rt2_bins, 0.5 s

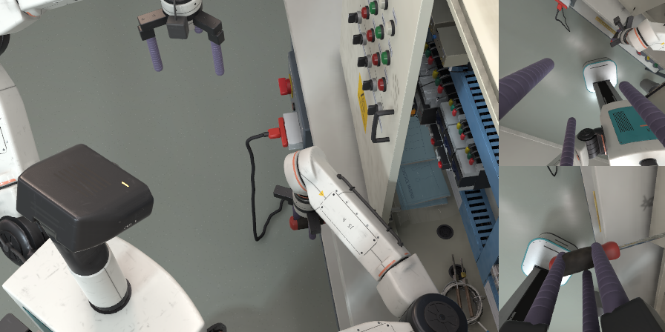R 528 -51 86, 4 0 -100, 97 -22 3, 45. L 480 184 565, 0 0 -100, 0 -100 0, 116. Camera -112 -502 1557, 39 38 -84, 62 -78 -7

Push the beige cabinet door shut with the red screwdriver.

0 141 114 129 128 131 129 178 128 128 128 128 128 128 0
